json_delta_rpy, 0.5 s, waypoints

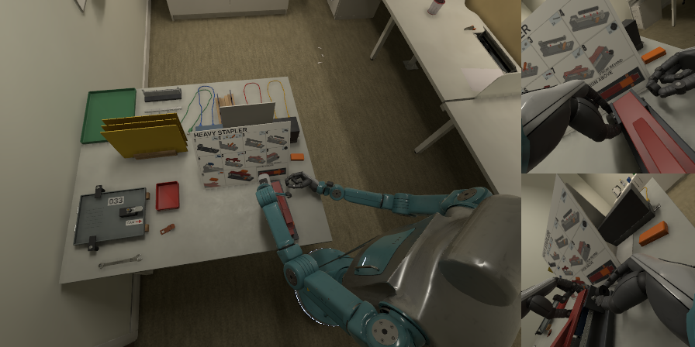R 556 -41 905, 47 88 -1, 85 -46 -26, 10, tips 15 30 124, 16 64 125, 6 45 62. L 606 54 911, -8 -14 -99, -88 47 0, 14, tips 15 -26 124, 16 -67 126, 7 -45 63. Base. Camera 362 402 1966, 27 -32 -91, -69 -72 5

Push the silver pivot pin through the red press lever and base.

{"right": {"grip": 0.00, "thumb": {"thumb_x": 0.9, "thumb_y": 14.1, "thumb_z": -3.8}, "index": {"index_x": 1.7, "index_y": -14.0, "index_z": -4.3}, "middle": {"middle_x": 0.0, "middle_y": 0.1, "middle_z": 0.0}}, "left": {"position": {"x": 1.7, "y": 4.5, "z": -0.2}, "grip": 0.08, "thumb": {"thumb_x": 0.0, "thumb_y": -3.8, "thumb_z": 0.0}, "index": {"index_x": -1.2, "index_y": 4.6, "index_z": 0.0}, "middle": {"middle_x": 0.0, "middle_y": 1.3, "middle_z": 11.0}}, "base": {"forward": 0.0, "left": 0.2, "turn_left": 0.0}}
